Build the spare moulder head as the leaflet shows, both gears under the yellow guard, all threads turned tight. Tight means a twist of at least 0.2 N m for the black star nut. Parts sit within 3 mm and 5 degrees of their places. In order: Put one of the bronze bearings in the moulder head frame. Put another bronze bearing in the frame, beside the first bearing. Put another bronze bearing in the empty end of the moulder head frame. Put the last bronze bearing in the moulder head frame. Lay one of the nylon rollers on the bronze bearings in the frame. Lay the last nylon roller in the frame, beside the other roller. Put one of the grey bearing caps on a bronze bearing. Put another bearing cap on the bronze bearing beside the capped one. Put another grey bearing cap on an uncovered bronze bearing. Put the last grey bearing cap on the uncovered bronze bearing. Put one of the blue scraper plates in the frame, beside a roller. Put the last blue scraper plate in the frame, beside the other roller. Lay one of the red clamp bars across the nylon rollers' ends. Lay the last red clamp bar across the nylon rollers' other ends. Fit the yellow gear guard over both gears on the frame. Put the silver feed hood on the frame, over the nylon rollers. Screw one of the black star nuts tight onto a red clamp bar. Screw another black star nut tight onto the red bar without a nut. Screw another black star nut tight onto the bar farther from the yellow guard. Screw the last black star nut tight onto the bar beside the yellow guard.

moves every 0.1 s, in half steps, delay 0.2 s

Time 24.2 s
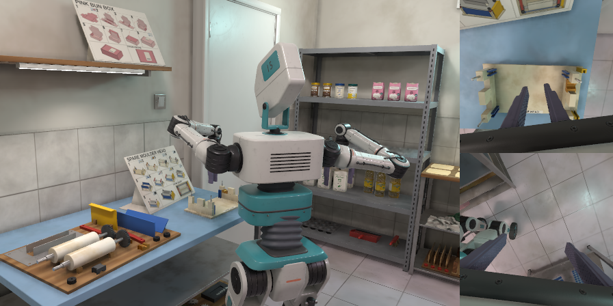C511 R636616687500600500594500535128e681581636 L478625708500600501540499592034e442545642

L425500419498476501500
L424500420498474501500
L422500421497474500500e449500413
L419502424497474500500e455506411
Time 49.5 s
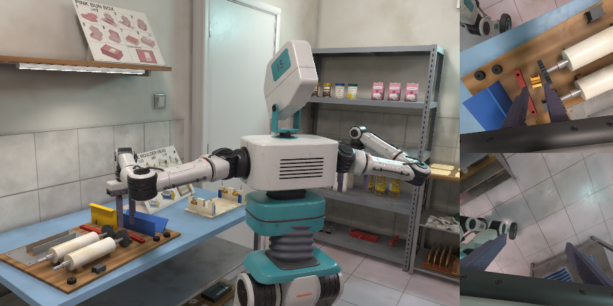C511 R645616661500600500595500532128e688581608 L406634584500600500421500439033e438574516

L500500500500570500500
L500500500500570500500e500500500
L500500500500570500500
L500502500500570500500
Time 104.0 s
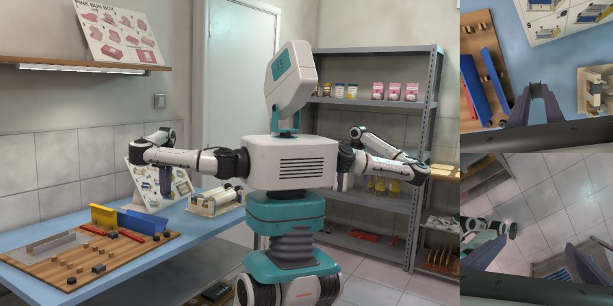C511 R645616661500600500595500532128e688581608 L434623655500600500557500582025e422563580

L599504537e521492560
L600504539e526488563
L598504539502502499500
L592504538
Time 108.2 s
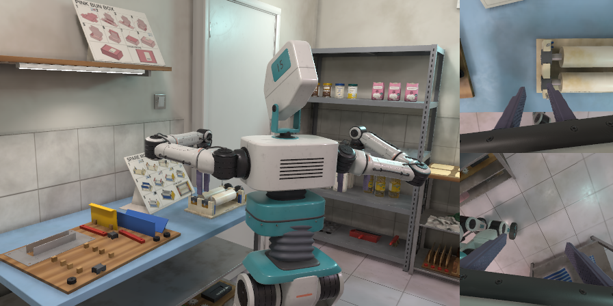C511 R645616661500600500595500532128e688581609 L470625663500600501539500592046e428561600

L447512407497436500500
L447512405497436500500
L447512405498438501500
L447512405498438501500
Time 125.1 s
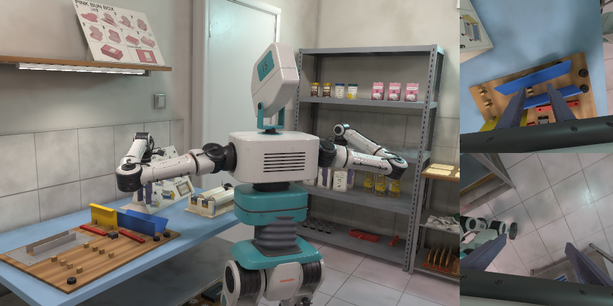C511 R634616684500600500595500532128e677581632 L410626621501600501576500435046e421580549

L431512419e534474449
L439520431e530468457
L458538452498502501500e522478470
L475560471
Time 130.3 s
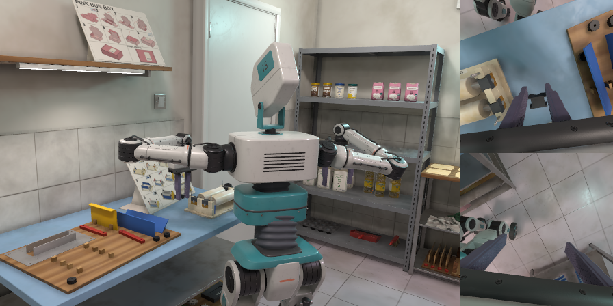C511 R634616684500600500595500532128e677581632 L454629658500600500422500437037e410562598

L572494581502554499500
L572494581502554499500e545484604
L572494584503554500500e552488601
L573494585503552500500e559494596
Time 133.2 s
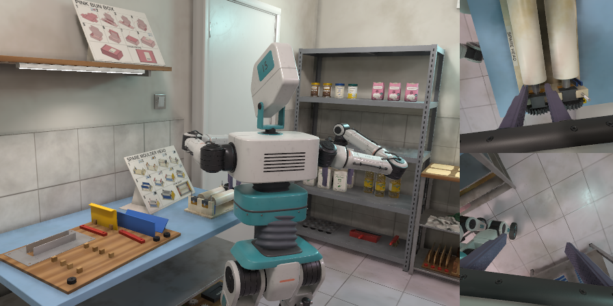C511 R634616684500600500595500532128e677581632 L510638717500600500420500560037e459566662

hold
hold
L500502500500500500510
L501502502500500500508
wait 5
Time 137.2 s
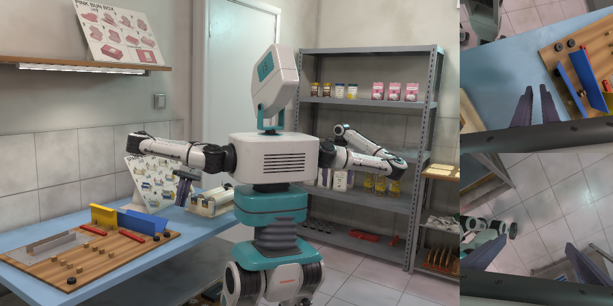C511 R634616684500600500595500532128e677582633 L447634638481591462430461440016e411560607

L472506453497472520500
L483504468497478515500
L489502483497488510500
L496502495
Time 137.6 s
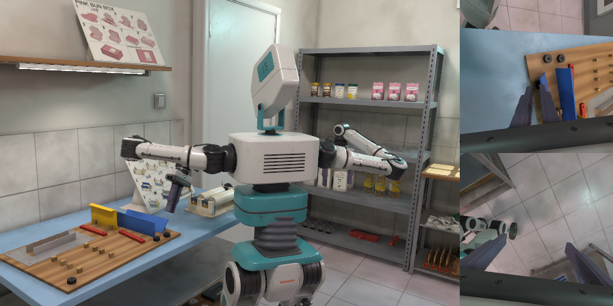C511 R634616684500600500595500532128e677582633 L439636625477587455454450426016e409563597

hold
hold
L498508497495502504500
L494516489488502507500
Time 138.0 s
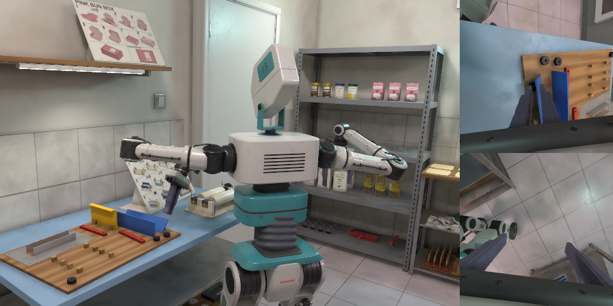C511 R634616684500600500595500532128e677582633 L438636623476585453461447425016e409564596

L495520486488502507500
L492522486492500503500
L491522484
L492522483500500500500
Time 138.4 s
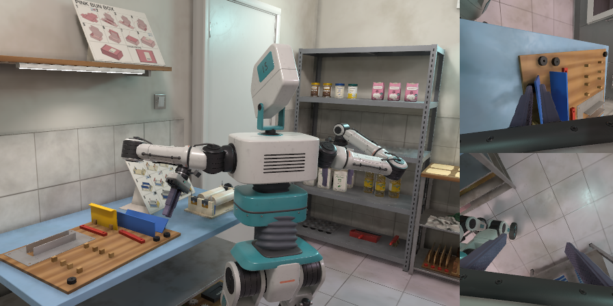C511 R634616684500600500595500532128e677582633 L437639621472581448462441429016e410565600

L496514491
hold
hold
L500500500500500500484
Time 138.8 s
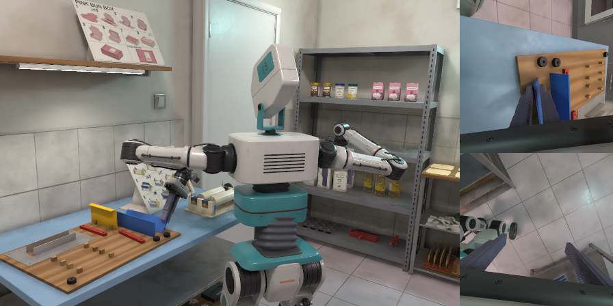C511 R634616684500600500595500532128e677582633 L436643618472580447462440429016e409566599

hold
hold
hold
hold
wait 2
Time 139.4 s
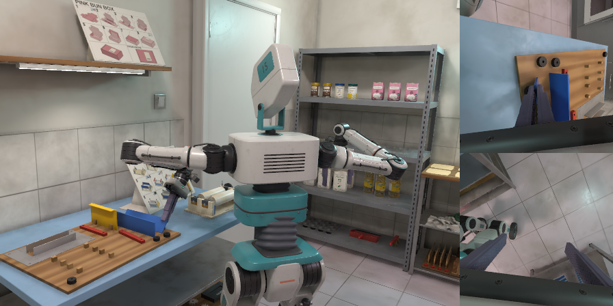C511 R634616684500600500595500532128e677582633 L435643618472579446463439430004e409566599

hold
L502478503
L503450508e499478488
L510434513506500498500
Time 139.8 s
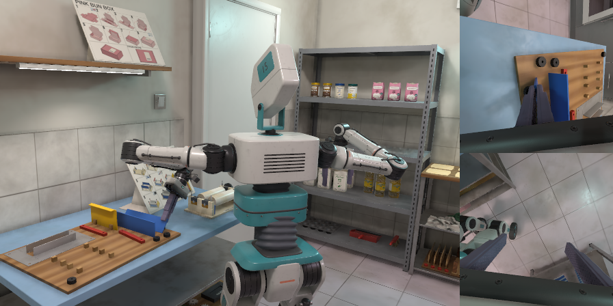C511 R634616684500600500595500532128e677582633 L435643618472579446463439430004e410566599

L521434527508500497500e502462506
L539442551512500493500e509454531
L556448570518500491500e515444546
L564452580521500489500e519448551
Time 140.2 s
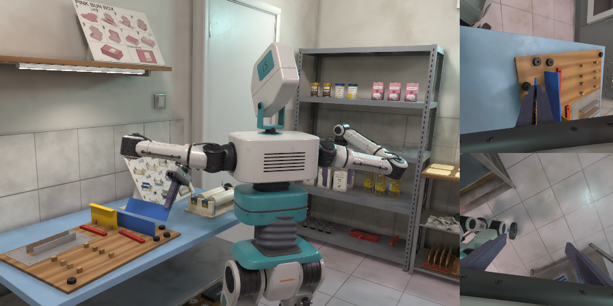C511 R634616684500600500595500532128e677581632 L439629623474583451461445427004e410561598

L564456580521500489500e518460547
L553464565516506488500e516472538
L539474548510514487500e513480527
L531478537506526485500
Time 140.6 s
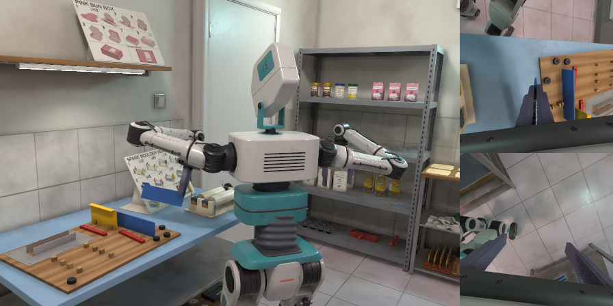C511 R634616684500600500595500532128e677581632 L452619639481591464456459420004e413550608

L526480533503534485500
L526482533501538484500
L527482535501538484500
L527482535503538485500
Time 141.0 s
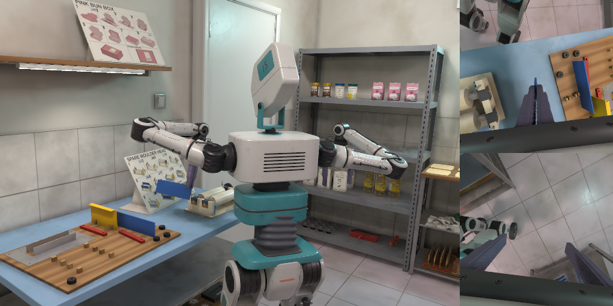C511 R634616684500600500595500532128e677581632 L459614648485595471436468430004e416547613

L526482533503540485500
L524482535505540486500
L525486536505538486500
L525492536503538488500
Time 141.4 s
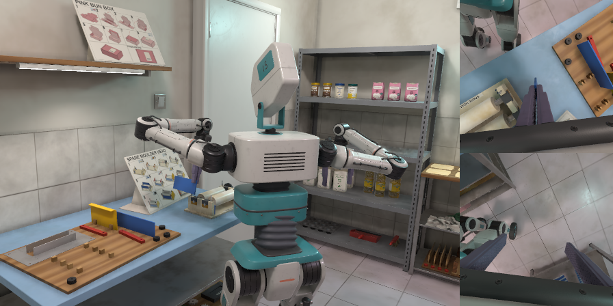C511 R634616684500600500595500532128e677581632 L465610655488597477415478452004e418546618

L524500535504540489500
L522504536507540490500
L522506536507540490500e511500517
L518506537506540491500
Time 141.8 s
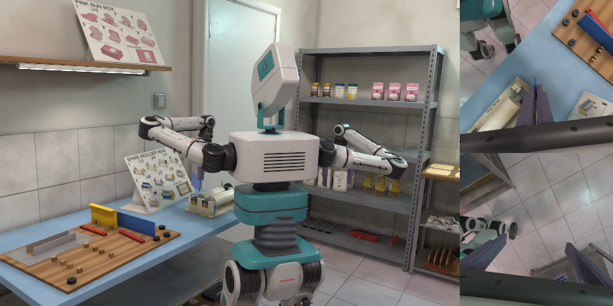C511 R634616684500600500595500532128e677581632 L470609663491598483403488479004e420546623

L510506540506540491500
L498508544507540490500
L488508547508540491500
L478510550507540492500
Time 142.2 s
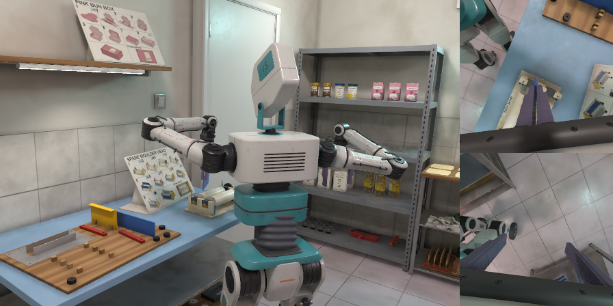C511 R634616684500600500595500532128e677581632 L473611671494599489401495509004e422547627

L469510552508540494500
L460510553508540494500
L457510553508540494500
L462512546508534497500
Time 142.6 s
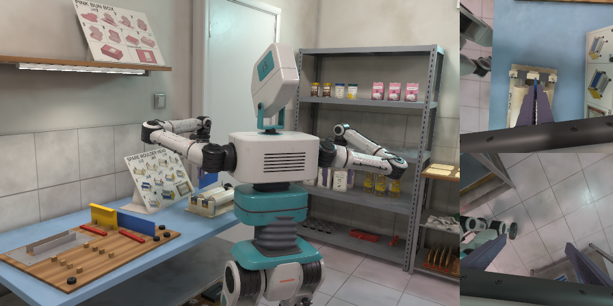C511 R634616684500600500595500532128e677581632 L468613682498600495408500538004e422551628

L470512536506526498500
L483506521504514499500
hold
L500500500
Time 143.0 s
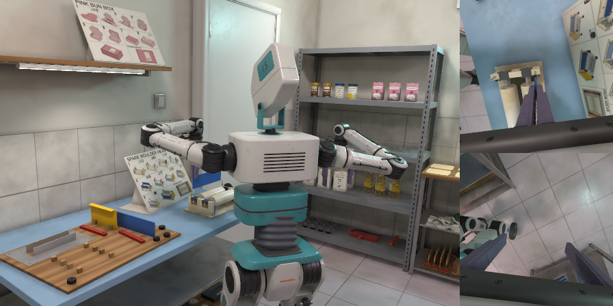C511 R634616684500600500595500532128e677581632 L460615691500600499419501558004e421554628

hold
L500502500
L502512499
L502526499
L500542500e497512500
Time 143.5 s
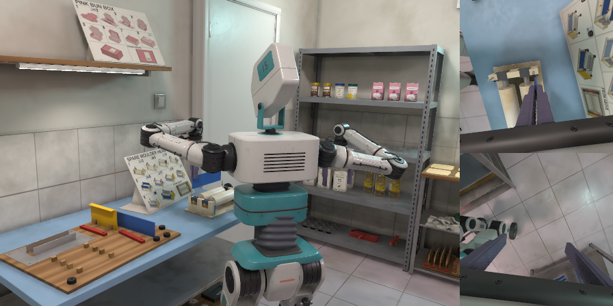C511 R634616684500600500595500532128e677581632 L460616692500600500419500559004e421555628

L500554500e496516498
L500554500502500499500e496520498
L500546500
L500540500
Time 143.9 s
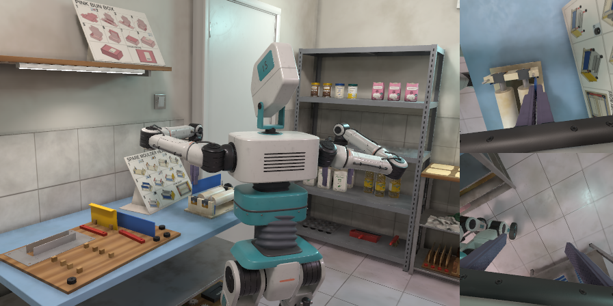C511 R634616684500600500595500532128e677581632 L460624692500600499419500559004e420557628

L500538500
L500538500
L500536500
L502530499
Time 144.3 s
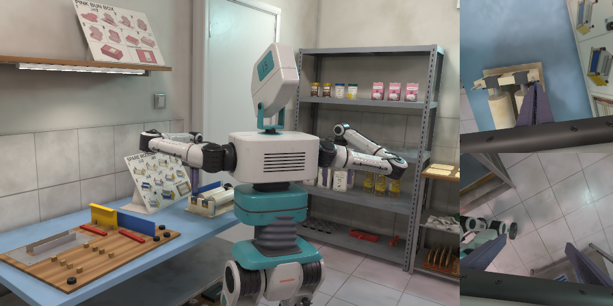C511 R634616684500600500595500532128e677581632 L460635692500600500419500559004e420562628

L500524500
L500514500
hold
hold
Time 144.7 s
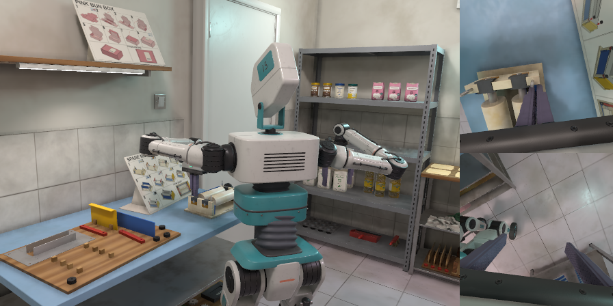C511 R634616684500600500595500532128e677581632 L460640692500600500419500559004e420565628

L500504500500500500510
L500504500500500500509
hold
hold
L500496500
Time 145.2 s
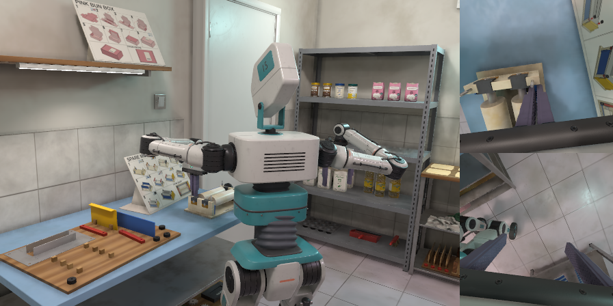C511 R634616684500600500595500532128e677581632 L460641692500600500419500559013e420565629

L500474500
L499448498
L495434494500504500500
L487434490500508500500
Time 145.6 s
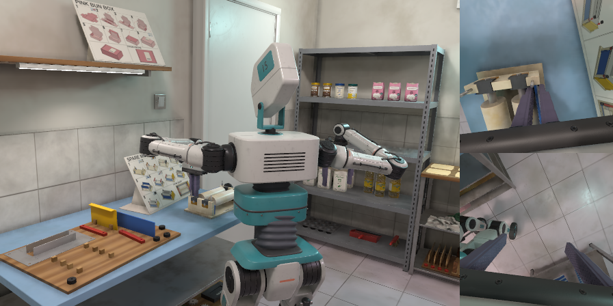C511 R634616684500600500595500532128e677581632 L460639692500600500419500559013e420564628

L469446476500516500500
L451464459500526500500
L433486443500536500500e468496426
L423504433498544501500
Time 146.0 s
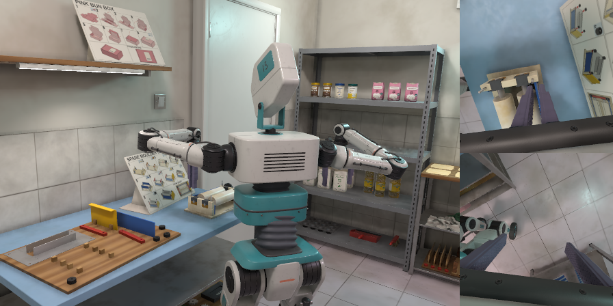C511 R634616684500600500595500532128e677581632 L455625688500600501425500566013e416559621

L420512428498546501500
L418512426497548500500
L417512425497550500500
L417512428500550500500
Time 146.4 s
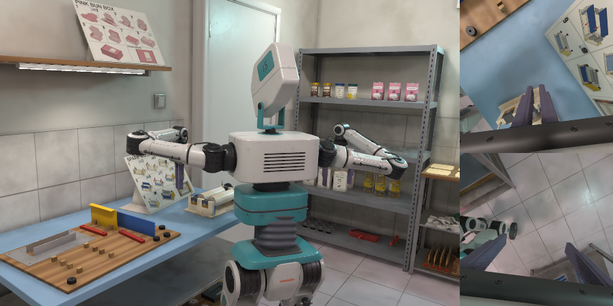C511 R634616684500600500595500532128e677581632 L441625675500600501446499584013e411560606

L417512428500548500500
L417510428498550501500
L415510429498550501500
L415512429498550501500
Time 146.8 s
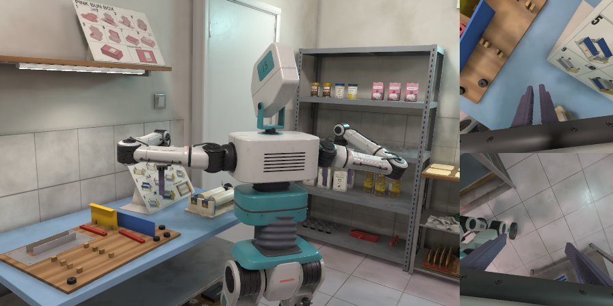C511 R634616684500600500595500532128e677581632 L423627659501600500480500598013e409564585

L415512429498548501500
L415512429498548501500
L416510430501548502500
L421510432501544502500
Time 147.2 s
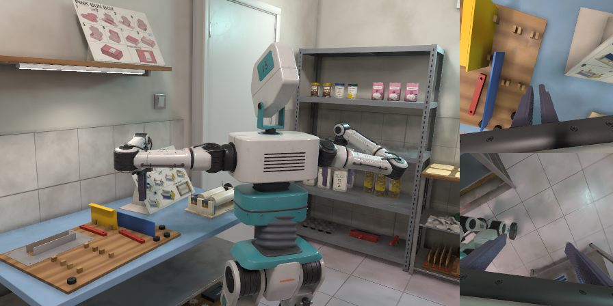C511 R634616684500600500595500532128e677581632 L405630643501600500516500599013e411567569

L435510441498536501500e512510470
Re500506503 L452508456498528501500e508512481
L473502478498516501500
L490500493
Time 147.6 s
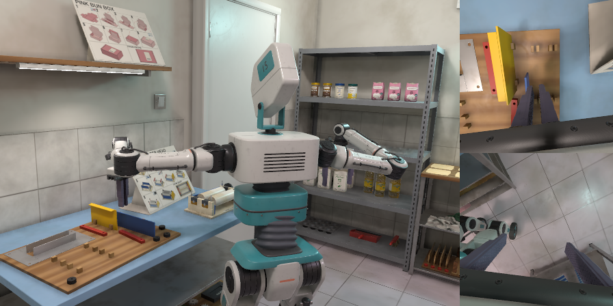C511 R634616684500600500595500532128e677581633 L388632629501600500546500589013e415569559

hold
hold
L501514502
L501530502
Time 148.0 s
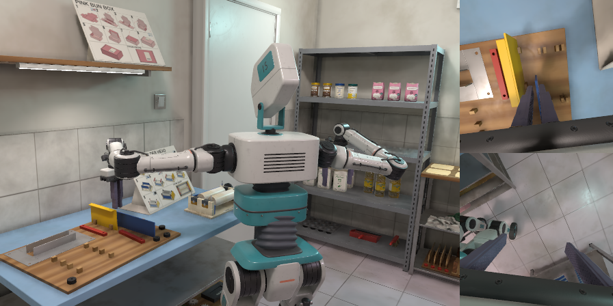C511 R634616684500600500595500532128e677582633 L384632626500600500552500585013e415569558

L501540502
L500538500
L500524500
hold
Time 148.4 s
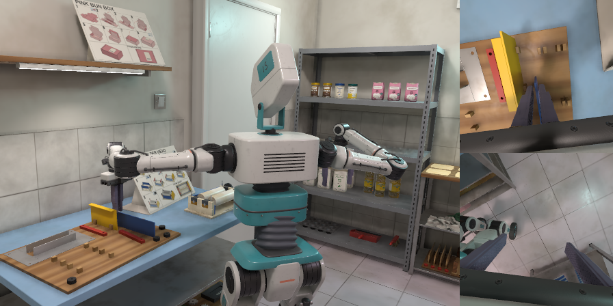C511 R634616684500600500595500532128e677582633 L385638626500600499552500585013e415569558

hold
L500500500
L500500500501500502487
hold
L500500500
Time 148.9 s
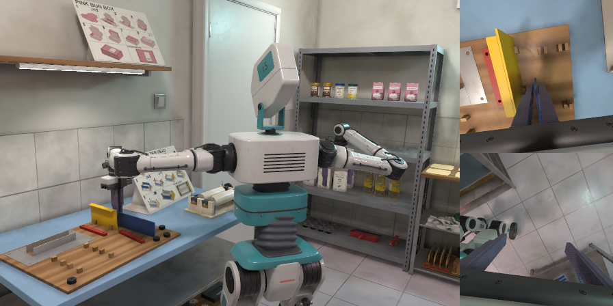C511 R634616684500600500595500532128e677582633 L385641626500600499552500585013e415569558

hold
hold
hold
L500496500
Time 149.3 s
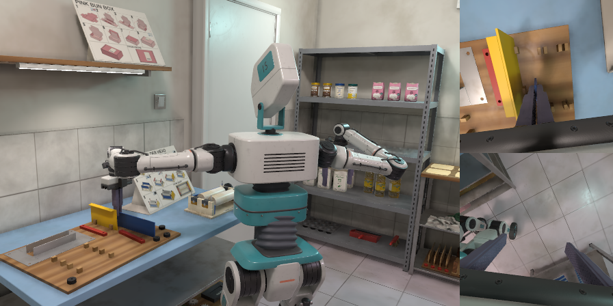C511 R634616684500600500595500532128e677582633 L384641626499600500552500585004e415569558

L504472502499498498500
L512446509499494498500
L533442523500486500500
L554450534500476500500
L576460543500468500500
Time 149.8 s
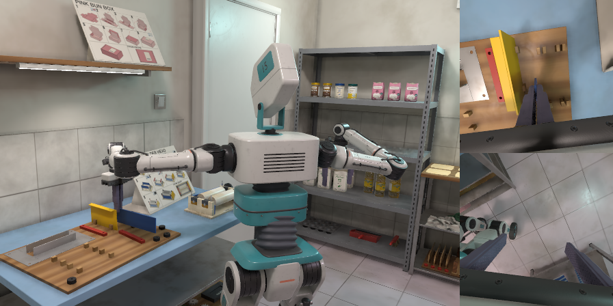C511 R634616684500600500595500532128e677582633 L386635627500600500550500586004e415569558

L592468548500464497500
L599470547500462497500
L601470543499460498500
L601470543499460498500
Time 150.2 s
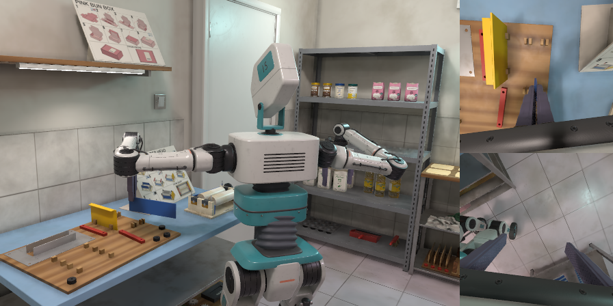C511 R634616684500600500595500532128e677582633 L404625637499600500527500596004e413568564

L603470542500462497500
L603470542500462497500e490478563
L603470542500462497500e491472570
L601472543500460497500e495470582
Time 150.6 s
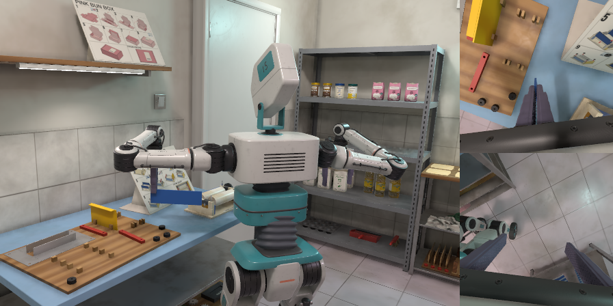C511 R634616684500600500595500532128e677581633 L426619646499600500498500600004e410565576

L601478543500460497500e499472584
L602488545502460499500e506472594
L602498545502458499500e514470597
L605500545500454497500
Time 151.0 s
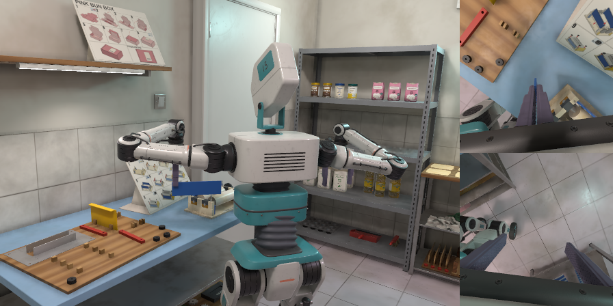C511 R634616684500600500595500532128e677581633 L445614654499600500472500596004e409560590

L605500548500454497500
L604500547500452497500
L600502545502452499500
L584508534502458499500
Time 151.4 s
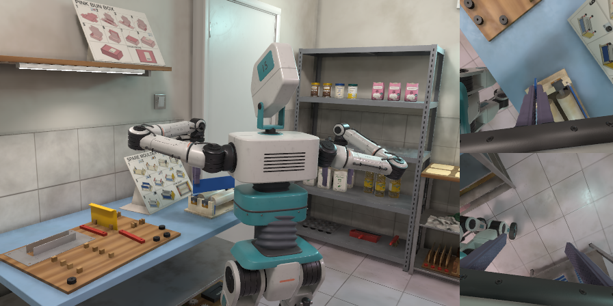C511 R634616684500600500595500532128e677581633 L467613664499600499443500582004e414553613

L563512523502468499500
L533508513502480496500
L509502506
hold
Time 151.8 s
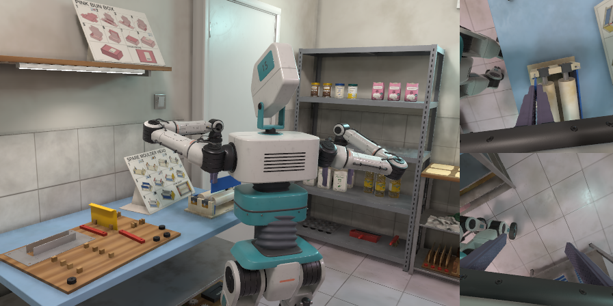C511 R634616684500600500595500532128e677581633 L486615672499600499421500561004e424550631

L500500500
L500502500e502494499
L499512498501502502500
L499526498
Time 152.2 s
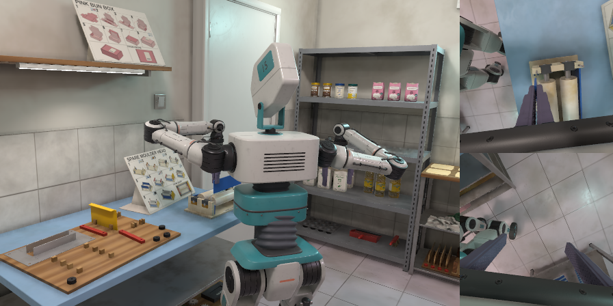C511 R634616684500600500595500532128e677581633 L487615672501600500419501558004e424550631

L499544498
L498554501
L498552501
L500546500
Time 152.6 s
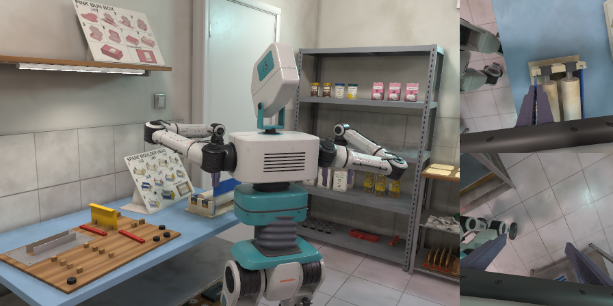C511 R634616684500600500595500532128e677581633 L487622672500600500419500559004e423554632

L500542500
L502540499
L500536500
L500534500
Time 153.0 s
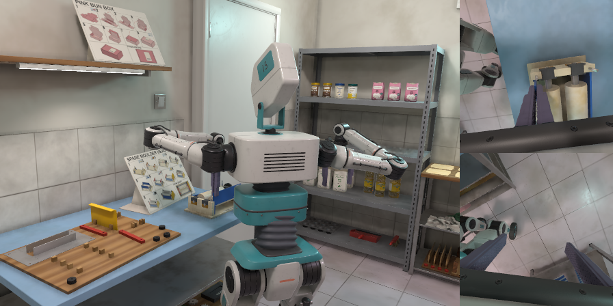C511 R634616684500600500595500532128e677581633 L487632672500600500419500559004e423558633

L500532500
L500526500
Le500498500
hold
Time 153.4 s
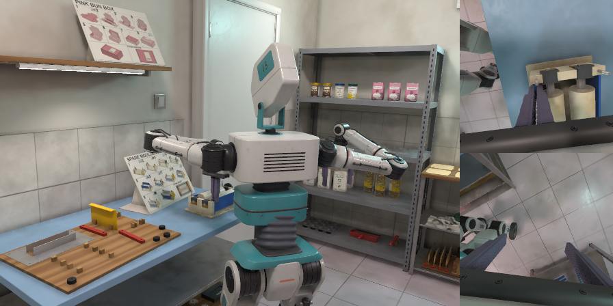C511 R634616684500600500595500532128e677581633 L487639672500600500419500559004e423561633

L500500500
hold
L500500500500500500510
L500500500500500500507
hold
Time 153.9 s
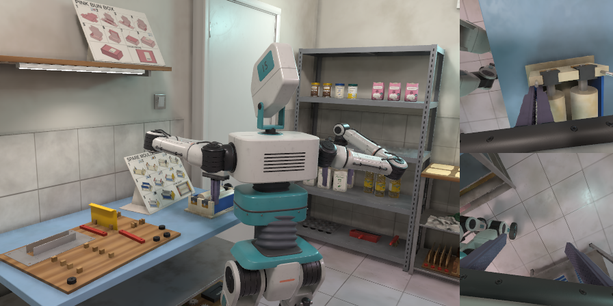C511 R634616684500600500595500532128e677581633 L487641672500600500419500559004e423561634

hold
L500496500
L500474500
L500450500
